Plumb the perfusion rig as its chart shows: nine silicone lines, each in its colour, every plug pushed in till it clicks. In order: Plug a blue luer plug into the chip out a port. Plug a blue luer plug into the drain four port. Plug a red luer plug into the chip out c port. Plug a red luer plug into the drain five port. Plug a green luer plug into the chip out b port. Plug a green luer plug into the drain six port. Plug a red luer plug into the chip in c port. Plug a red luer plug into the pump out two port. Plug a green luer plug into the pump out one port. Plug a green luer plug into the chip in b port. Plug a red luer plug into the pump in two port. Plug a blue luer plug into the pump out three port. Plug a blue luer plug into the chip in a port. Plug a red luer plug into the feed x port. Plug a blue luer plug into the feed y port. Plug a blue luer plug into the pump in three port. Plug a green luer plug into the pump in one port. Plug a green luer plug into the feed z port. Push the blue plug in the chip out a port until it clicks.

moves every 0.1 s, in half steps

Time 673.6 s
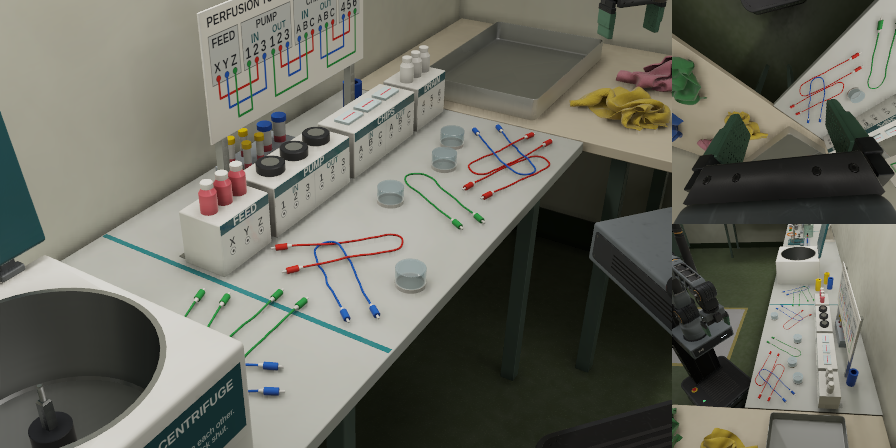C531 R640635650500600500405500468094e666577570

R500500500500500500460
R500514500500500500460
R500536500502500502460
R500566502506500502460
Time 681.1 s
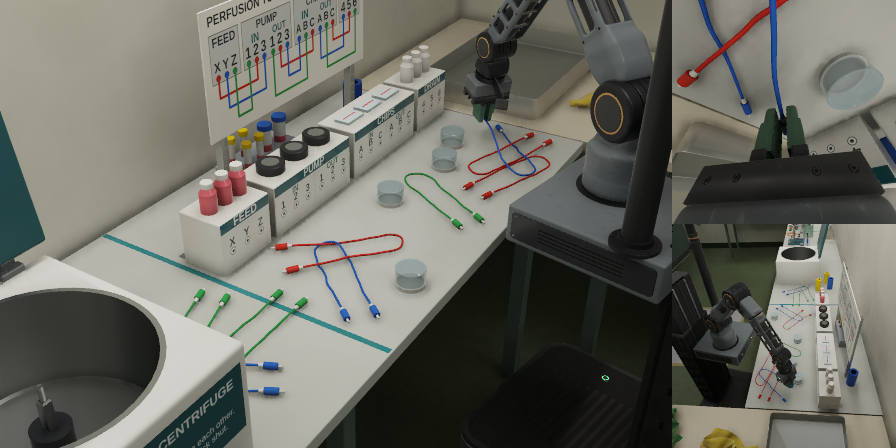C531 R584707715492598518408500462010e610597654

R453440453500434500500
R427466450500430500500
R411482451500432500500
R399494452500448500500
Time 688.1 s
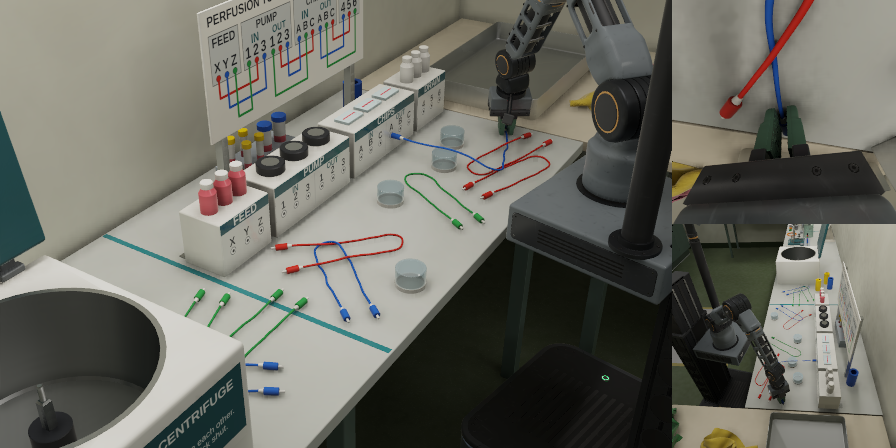C531 R601722722501598519400500503011e615605664

hold
R498508500
hold
hold
R496488500
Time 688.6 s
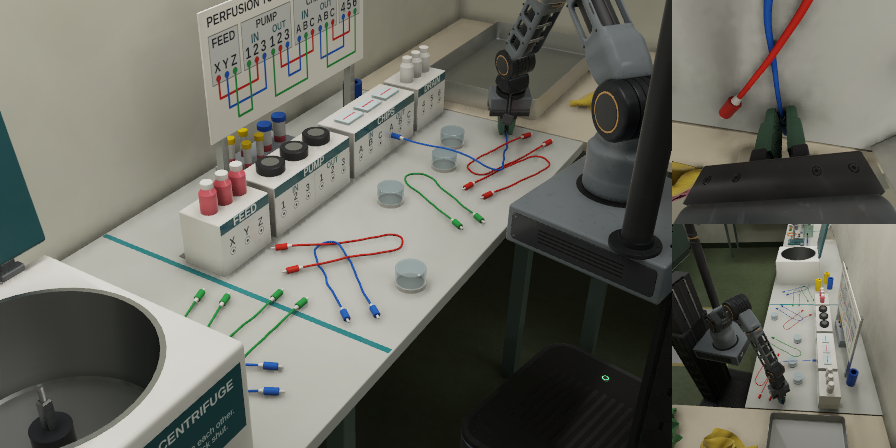C531 R600722722500598520400500503010e615605664

R490468503498496500500
R474444509500480500500
R459432514500460500500
R451436517500440500500
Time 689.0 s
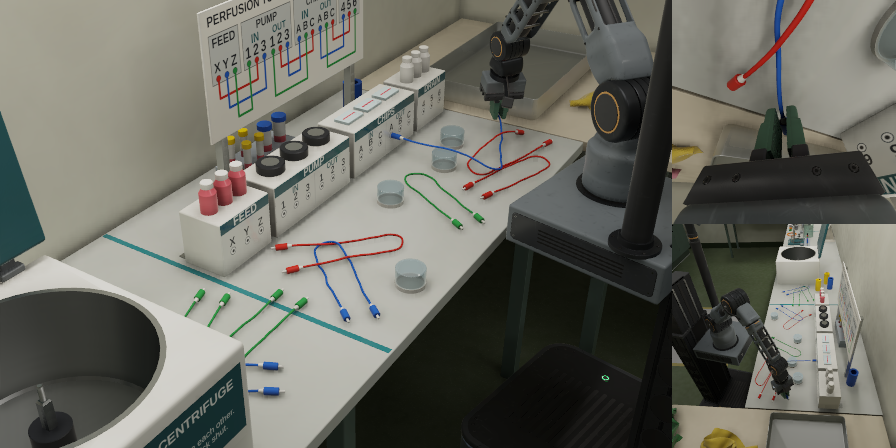C531 R594710725497598519402500482010e614601660

R449446517500426500500
R449454517500420500500
R445454517500418500500
R437454520500426500500
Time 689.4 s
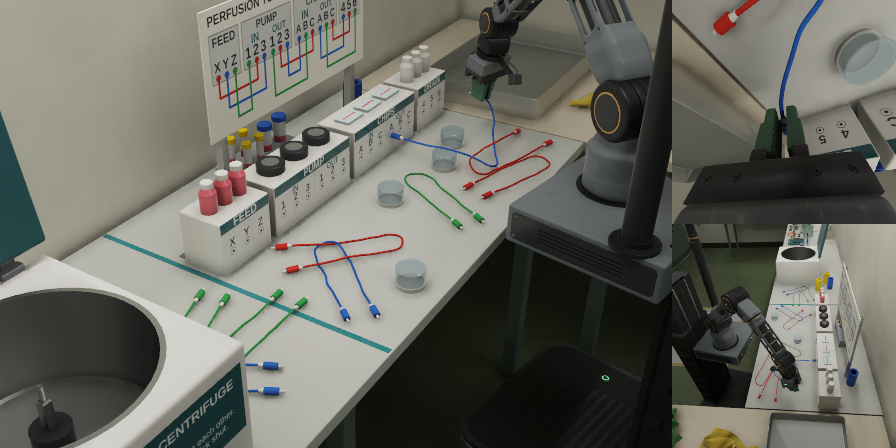C531 R583700728487598514427500432010e613599658

R427462520500438500500
R418500501500462500500
R415538479
R428560472
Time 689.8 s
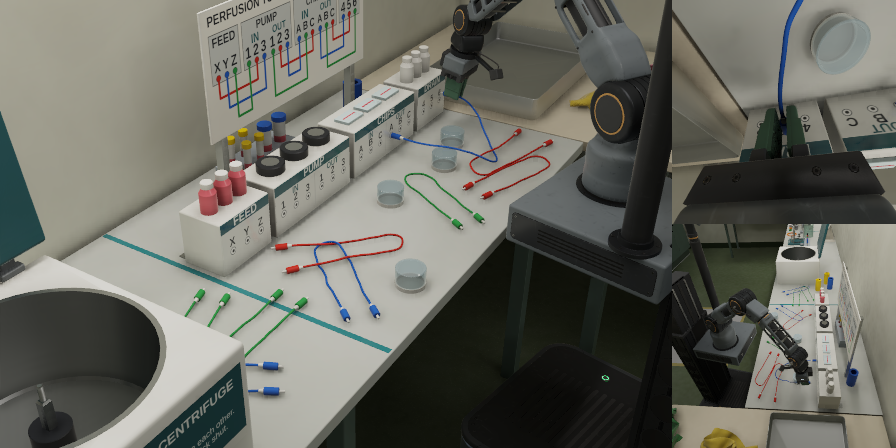C531 R566702727484598510444500417010e606604659

R449560477
R471552488
R486540495
R492522502
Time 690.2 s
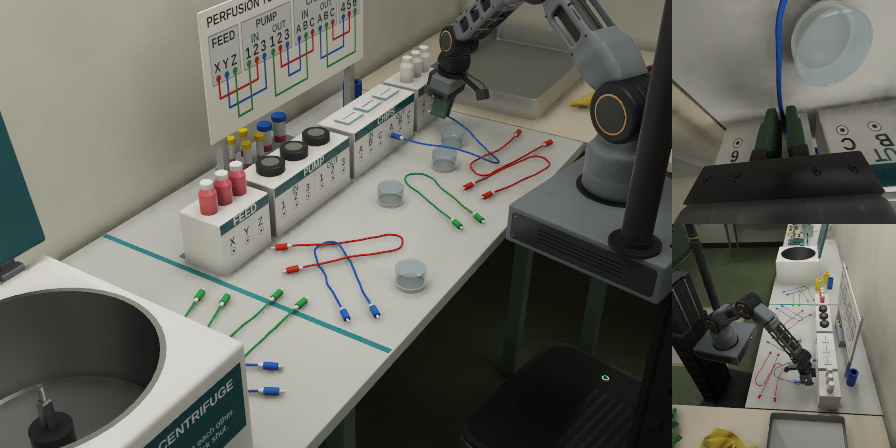C531 R560712725484598510444500417010e601609661

R492508504
R494498504
hold
R500500500
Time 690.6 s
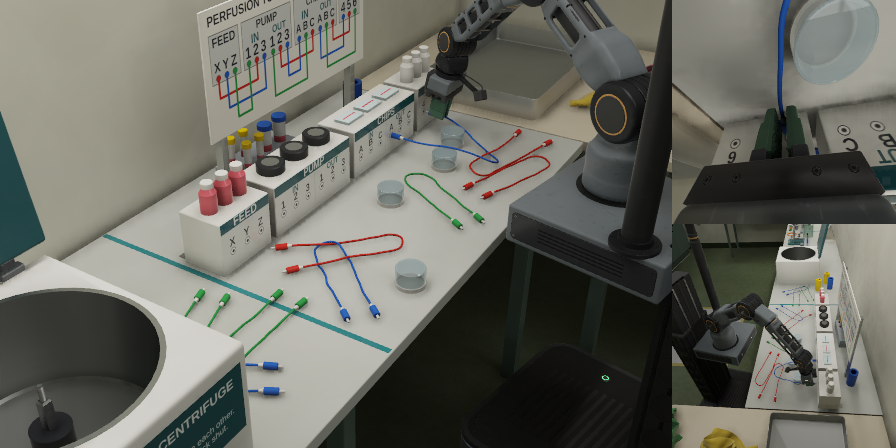C531 R559712726484598511444500417010e600611662

hold
hold
hold
hold
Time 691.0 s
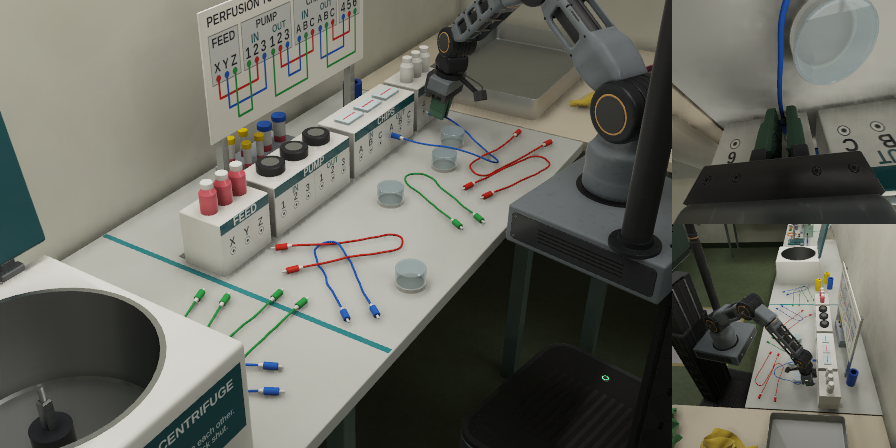C531 R559712726484598511444500417010e600611662

R496500502
R492502502
R488502507
R485500511
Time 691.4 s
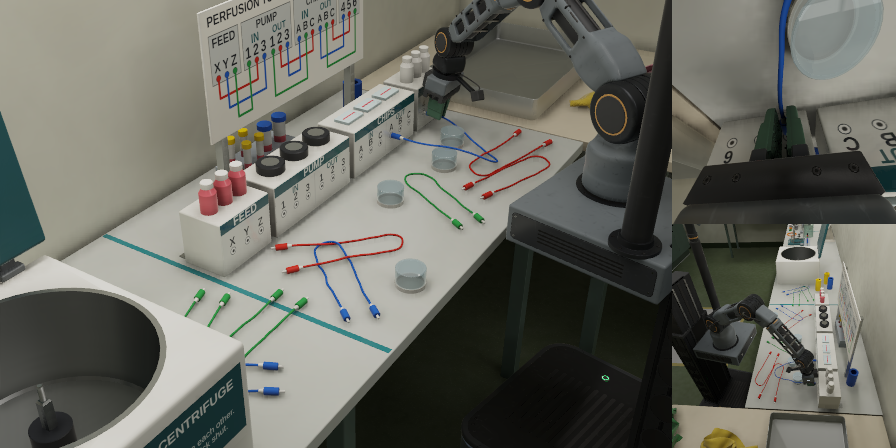C531 R557713726484598510444500417010e599612662

R479498515
R467498522
R463500524
R463500526
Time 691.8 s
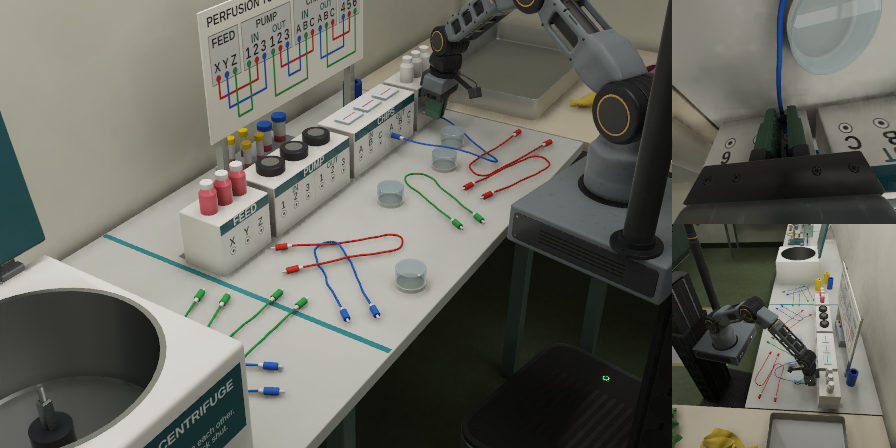C531 R557713727487599507444499417011e598615664

R467498522
hold
R494502500
R496502500
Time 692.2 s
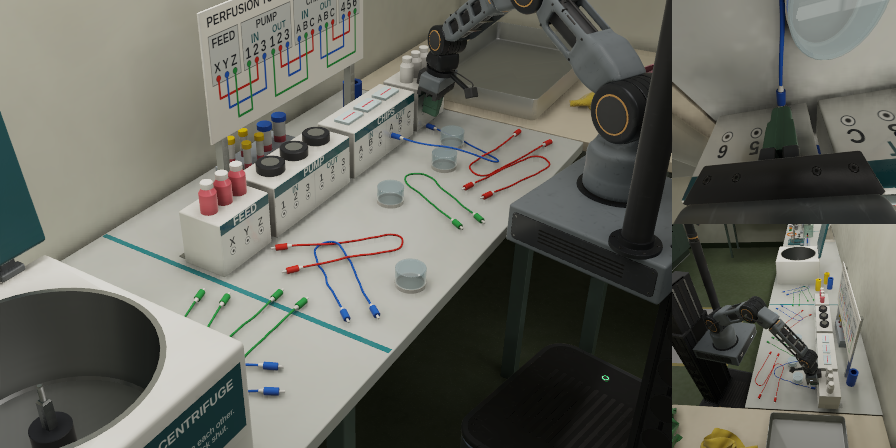C531 R554712729485598510444500417000e597615664

hold
R496502500
hold
R498500500500500500500
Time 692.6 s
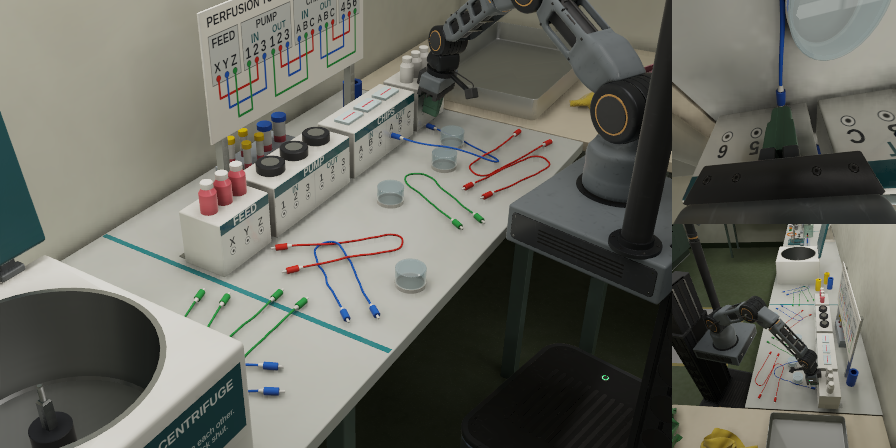C531 R554712729485598511444500417000e597614663

hold
hold
hold
hold
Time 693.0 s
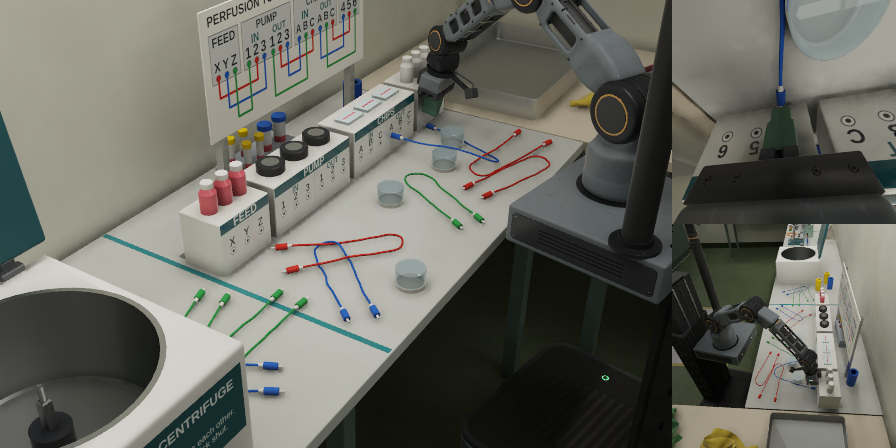C531 R554712729485598511444500417000e597614663

R512498493500502502522
R521498487500504502500
R525504487
R520514491500502500500
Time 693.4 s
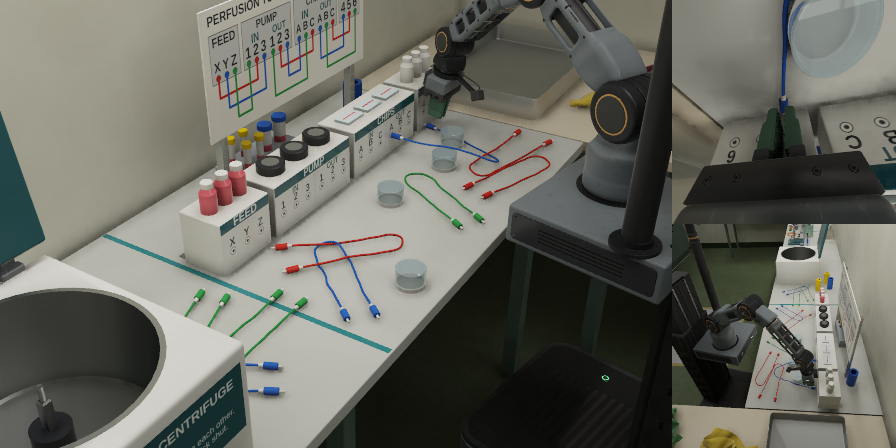C531 R558713726484598511442500418011e599612662

R510524497
R502532500
R498536500
R500534500
